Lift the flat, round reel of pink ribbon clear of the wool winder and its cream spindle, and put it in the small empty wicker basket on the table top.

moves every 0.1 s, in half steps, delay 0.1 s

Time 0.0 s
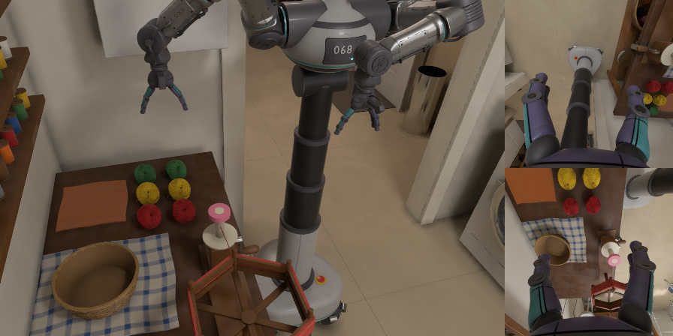C538 R451621458500600500596500527083t500450596i508549597m492549597e494544457 L564626447500600500404500473083t500550596i508451597m492451597e613564468

hold
R504500495500496500500
R513500487500488500500
R524498478499480498500t500503501i500498501m500498501
R532498468499474498500t500510503i500493502m500493502
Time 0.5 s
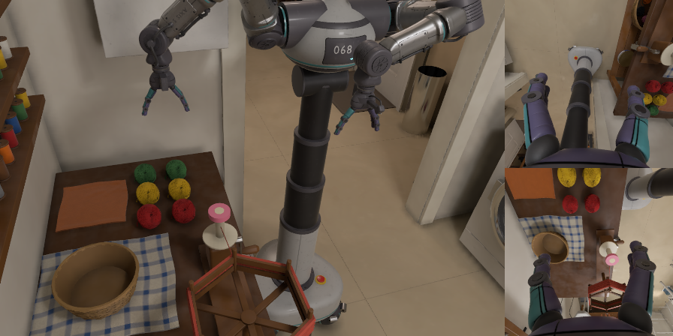C538 R453621456500600500594500535083t500451596i508549597m492549597e497543456 L564626447500600500404500473083t500550596i508451597m492451597e613564468

R537498462499468498500t500502500i500499500m500499500
R541498460499464498500t500510502i500492502m500492502
R541498457496464498500t500497498i500502499m500502499
R541498457496466498500t500503501i500497501m500497501
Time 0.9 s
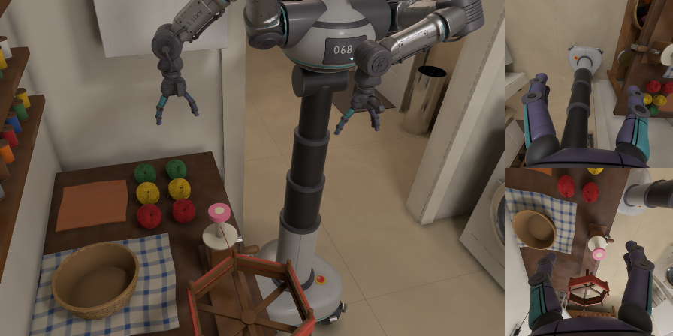C538 R462620447502600499582499557073t500458598i508543599m492543599e503542456 L564626447500600500404500473083t500550596i508451597m492451597e613564468

R541498457499466498500t500513501i500490501m500490501
R541498460499464498500t500498499i500500499m500500499
R541498460498464497500t500501500i500500499m500500499
R540498458498466497500t500511499i500492500m500492500
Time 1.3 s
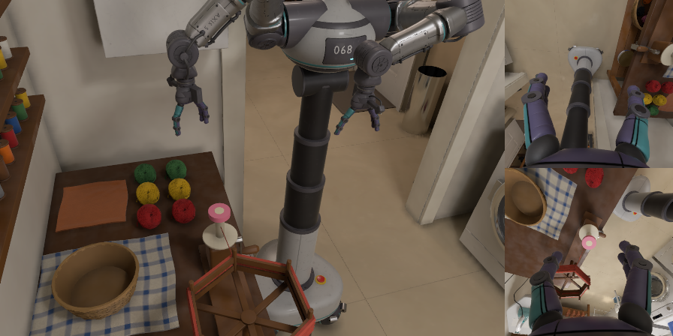C538 R471620437504600498564499577069t500460598i508541598m492541598e509542455 L564626447500600500404500473083t500550596i508451597m492451597e613564468

R540498458497466499500t500497498i500503498m500503498
R541498457497464499500t500504499i500497500m500497500e514500500
R541500460499466498500t500491498i500505498m500505498
R536498463499470498500
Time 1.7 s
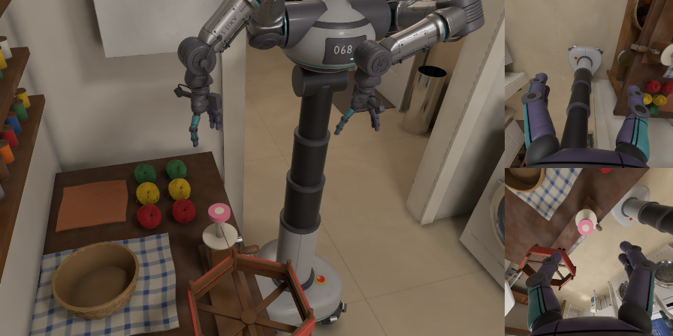C538 R480620428505600498542499591064t500463597i508539598m492539598e513543455 L564626447500600500404500473083t500550596i508451597m492451597e613564468

R528498470499476498500
R520500480499482498500
R512500490499488498500
hold
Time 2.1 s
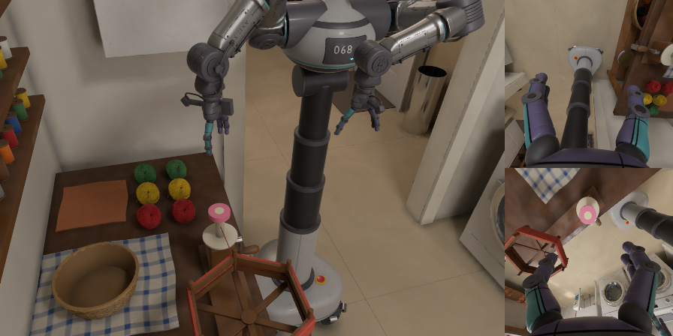C538 R484620423507600498528500596072t500458596i508541597m492541597e514544454 L564626447500600500404500473083t500550596i508451597m492451597e613564468

R500498500
hold
hold
R500504500 L500502500
R500512500e500512500 L501512502e500512500
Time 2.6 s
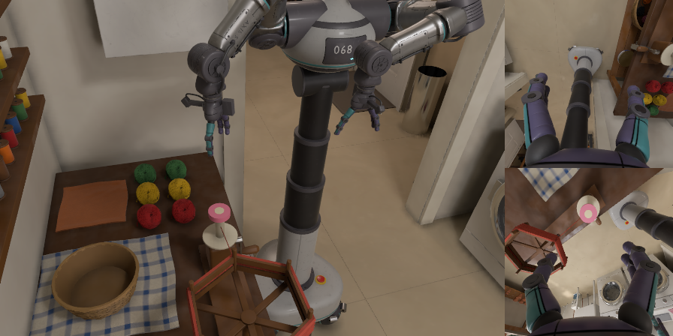C538 R485620423507600498528500596072t500458596i508541597m492541597e514544454 L564626447500600500404500473083t500550596i508451597m492451597e613565468

R500524500e501526502 L501526502e500526500
R500536500e501538502 L500536500e500538500
R500546500e499544498 L500546500e499544498
R499550503e498544497 L498550501e499546498
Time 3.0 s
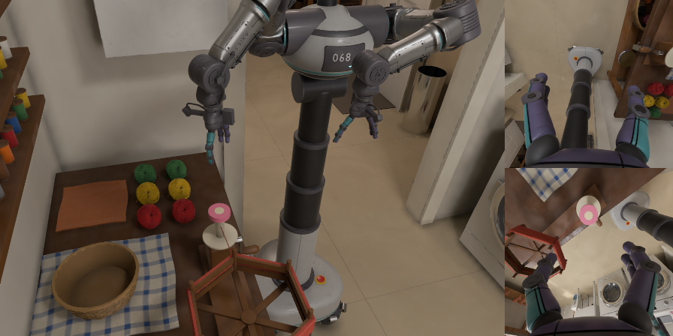C538 R485628423507600498528500596072t500458596i508541597m492541597e514551454 L564634447500600500404500473083t500550596i508451597m492451597e613572468

R499546503e499542498 L498544501e499542498
R500540500e500540500 L500538500e500540500
R500538500e500540500 L501538502e500540500
R500540500e500540500 L501540502e500540500
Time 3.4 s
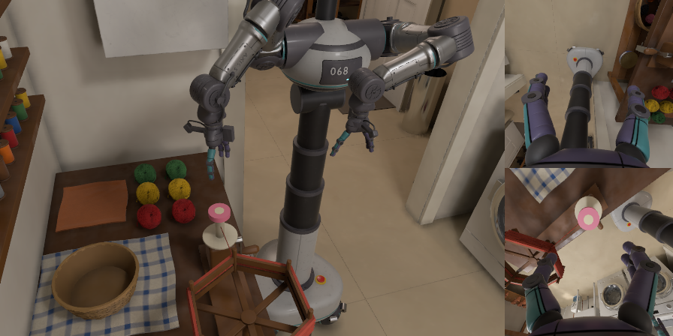C538 R484638423507600498528500596072t500458596i508541597m492541597e514560454 L564643447500600500404500473083t500550596i508451597m492451597e612581468

R500542500e500540500 L500542500e500540500
R500538500e501540502 L500538500e500540500
R501540502e501540502 L500540500e500542500
R501538502e501540502 L500538500e500540500
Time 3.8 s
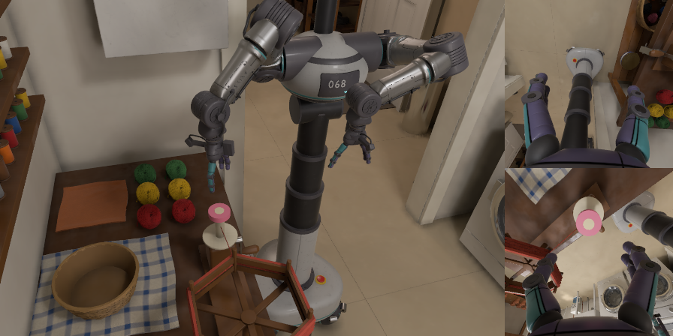C538 R485647423507600498528500596072t500458596i508541597m492541597e514569454 L564652447500600500404500473083t500550596i508451597m492451597e613590468

R500538500e500540500 L500538500e500540500
R498540501e500540500 L500540500e500540500
R498540501e500540500 L501540502e500540500
R500536500e501538502 L501536502e501538502
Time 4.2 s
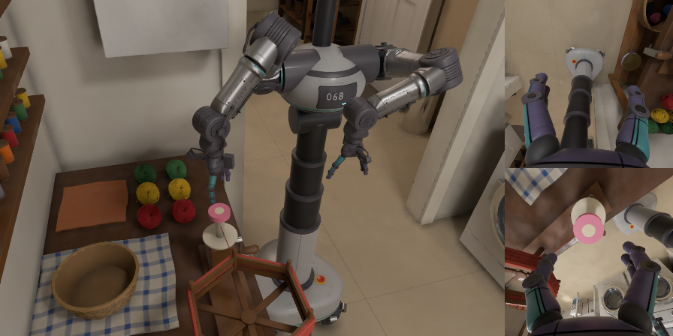C538 R484655423507600498528500596072t500458596i508541597m492541597e514578454 L564661447500600500404500473083t500550596i508451597m492451597e612599468

R500528500e503536505 L500526500e501534502
R500514500e503522505 L498514501e501522502
hold
hold
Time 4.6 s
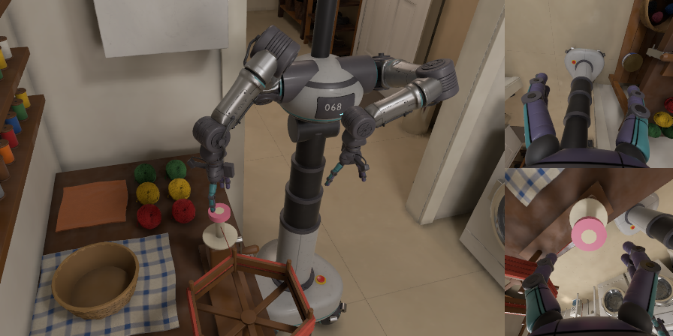C538 R484659423507600498528500596072t500458596i508541597m492541597e514583454 L564665447500600500404500473083t500550596i508451597m492451597e613604468

hold
R501502502 L500502500
hold
R501508502
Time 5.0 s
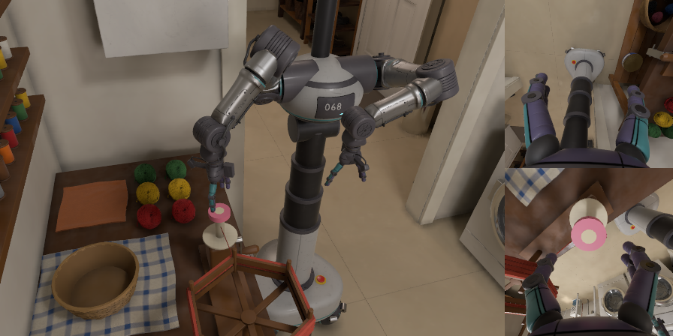C538 R485659423507600498528500596072t500458596i508541597m492541597e514583454 L564665447500600500404500473083t500550596i508451597m492451597e613604468

R500522500
R498536501t500504500i500496500m500496500
R499544503t500507500i500492500m500492500
R499542503t500510500i500490500m500490500
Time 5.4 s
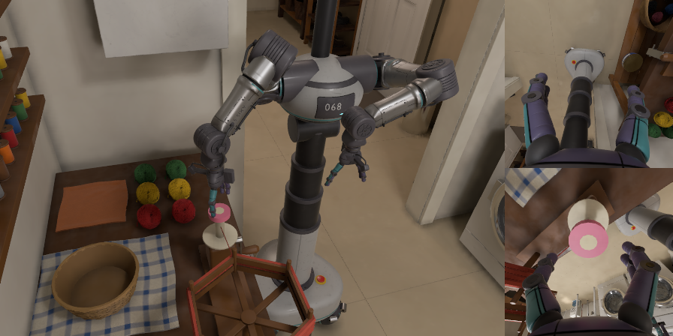C538 R484666423507600498528500596066t500461596i508538597m492538597e512586452 L564665447500600500404500473083t500550596i508451597m492451597e613604468

R499536503t500505500i500498500m500498500
R499522503t500504501i500496501m500496501
R501510502t500496500i500497500m500497500
R500502500t500500499i500495500m500495500
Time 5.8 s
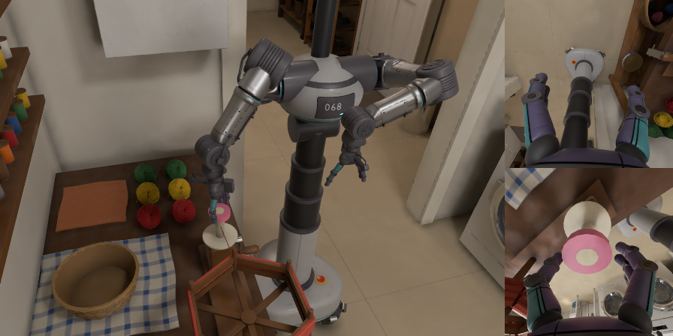C538 R484671424507600498528500596055t500466597i508532597m492532597e511588450 L564665447500600500404500473083t500550596i508451597m492451597e613604468

Rt500502499
Rt500505500
Rt500501500
Rt500505500i500496500m500495500
Rt500509499i500492499m500492499
Rt500512499i500490499m500490499
R500492500i500492499
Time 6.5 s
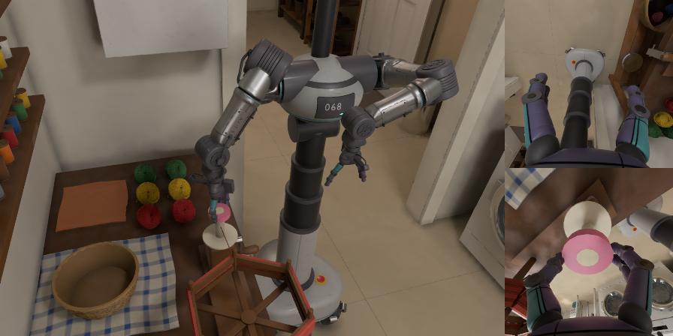C538 R484671424507600498528500596047t500469596i508527597m492528597e511588450 L564665447500600500404500473083t500550596i508451597m492451597e613604468

R500482500t500509499
R500466500t500507500i500495500m500494500
R501452502t500505500i500496500m500495500
R501450502t500504500i500497500m500496500
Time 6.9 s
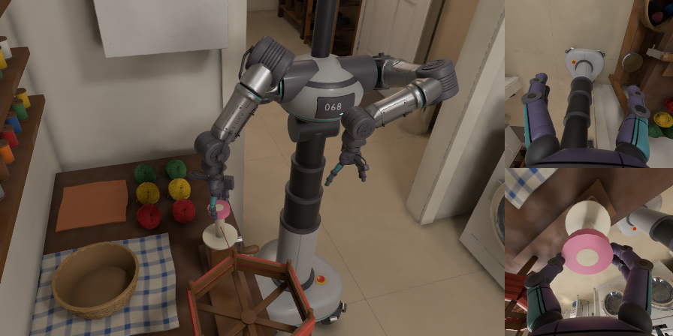C538 R484666424507600498528500596046t500469596i508526597m492528597e513585452 L564665447500600500404500473083t500550596i508451597m492451597e613604468

R500460500t500503500i500498500
R500476500t500502500m500497500
R500490500i500499500
Rm500498500
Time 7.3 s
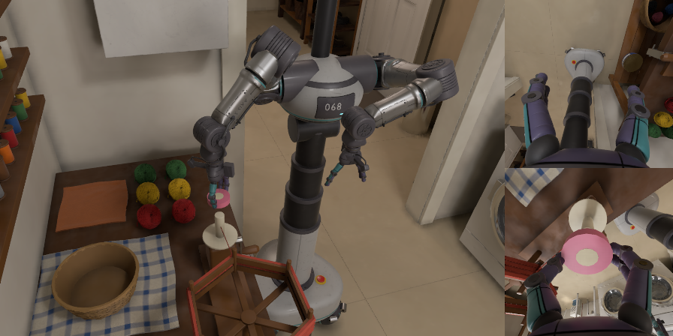C538 R484659424507600498528500596047t500468596i508527597m492528597e515583454 L564665447500600500404500473083t500550596i508451597m492451597e613604468

Rt500502500
hold
R489500498499496503500i500499500
R471500492499490506500
R449500487498482511500
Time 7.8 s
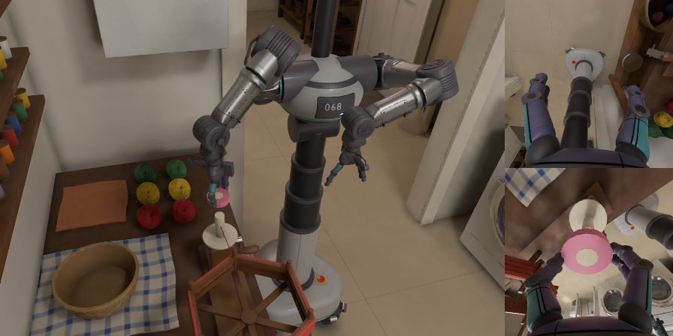C538 R483659423505600498526500597048t500468596i508527597m492528597e513584454 L564665447500600500404500473083t500550596i508451597m492451597e613604468

R429502481498474515500
R417502477497468518500
R411502476496466519500
R410502477497466521500e461532480
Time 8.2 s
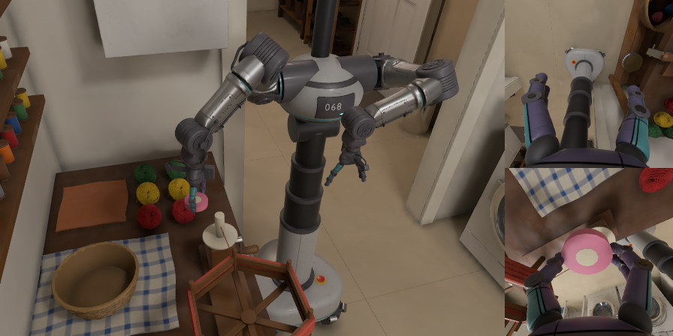C538 R467659419495600496505504600048t500468596i508527597m492528597e504588450 L564665447500600500404500473083t500550596i508451597m492451597e613604468

R410502477497466521500e463538479
R411502476496466519500e455536486
R411502476496466519500e450538489
R411502479497466521500e448540493
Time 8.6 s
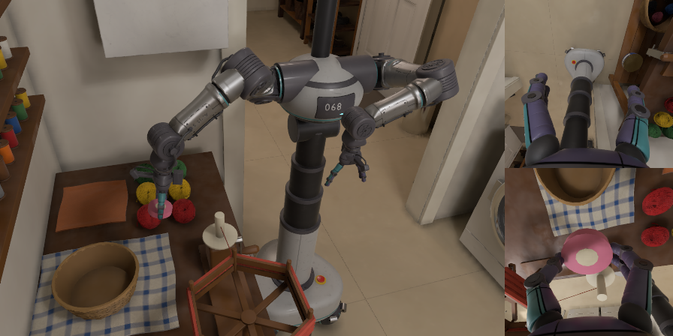C538 R447660413482598490479506598048t500468596i508527597m492528597e495596447 L564665447500600500404500473083t500550596i508451597m492451597e613604468

R411502479497466521500
R412502478497466518500
R417502477497468518500
R429500481496474517500
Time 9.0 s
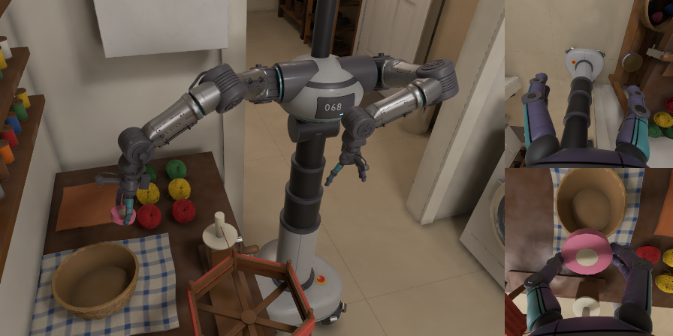C538 R427660408471594483454502589048t500468596i508527597m492528597e481606448 L564665447500600500404500473083t500550596i508451597m492451597e613604468

R448500486496480512500
R470500490497488507500
hold
hold
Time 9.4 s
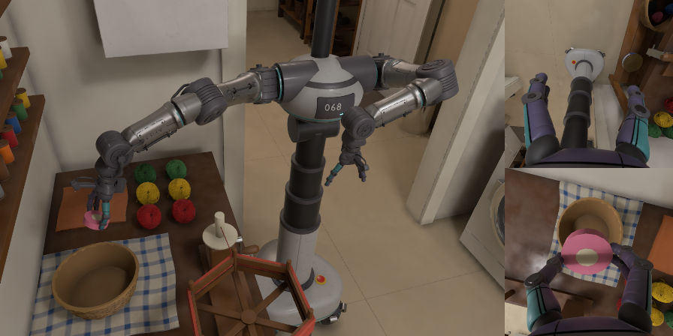C538 R418661406467591477443500582048t500468596i508527597m492528597e475612450 L564665447500600500404500473083t500550596i508451597m492451597e613604468

R500498500500500500500
hold
hold
hold
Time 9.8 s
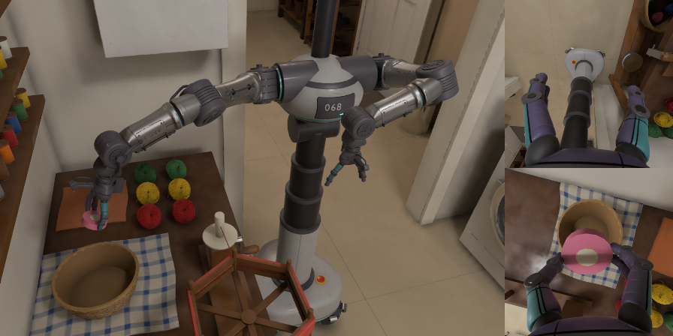C538 R417661406467591477443500582048t500468596i508527597m492528597e475612450 L564665447500600500404500473083t500550596i508451597m492451597e613604468

R503502501 L501502502
R503512501e505514497 L501512502e500512500
R500526500e503530498 L500526500e500526500
R498538501e500540500 L500538500e499538498
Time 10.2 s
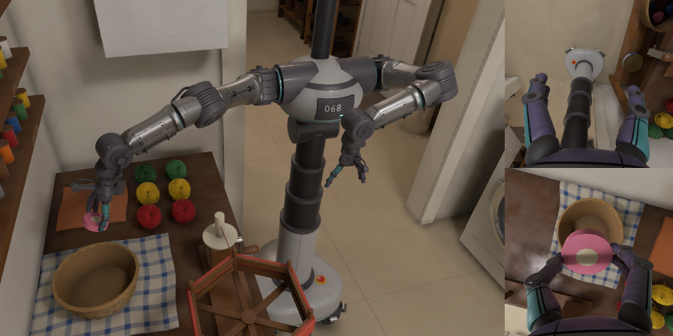C538 R418664406467591477443500582048t500468596i508527597m492528597e475616449 L564668447500600500404500473083t500550596i508451597m492451597e613607468

R500548500e499544498 L500550500e499544498
R500550500e500546500 L500550500e499544498
R500542500e500542500 L500542500e500540500
R501538502e500538500 L500538500e500540500
